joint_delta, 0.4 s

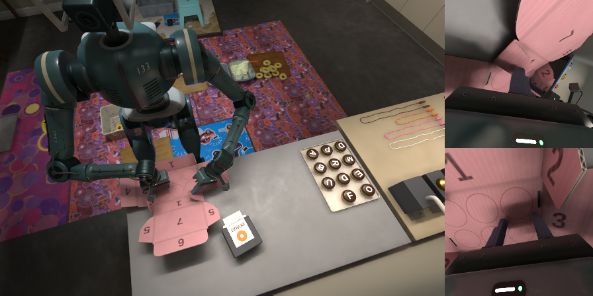R joints 45 21 -81 104 48 -91 72, 335 -33 15, 0 0 -100, 11 -99 0, 53. L joints 6 39 -30 108 69 -54 44, 401 114 48, 26 -69 -67, 22 -64 74, 0. Torso joints 421. Base. Camera 703 184 946, -47 9 -88, 23 97 -2

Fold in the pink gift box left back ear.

R491498492481494517492501 L508624547527654418317540 T499 B500500500
